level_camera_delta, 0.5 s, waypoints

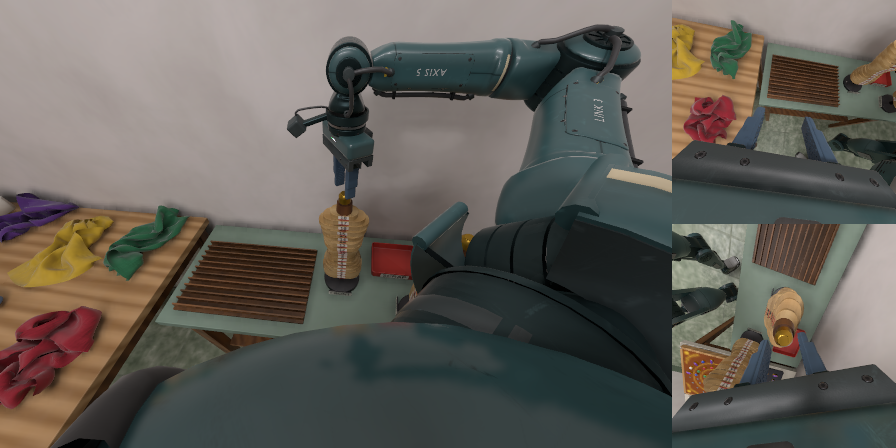R 18 291 376, 0 100 -1, -42 1 91, 38. L -461 253 81, 12 77 63, 98 0 -19, 53. Base. Head -40 47. Camera 1432, 0 74 68, 100 0 0

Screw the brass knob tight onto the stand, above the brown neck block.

R500457500500500500500 L500500500 B500500500
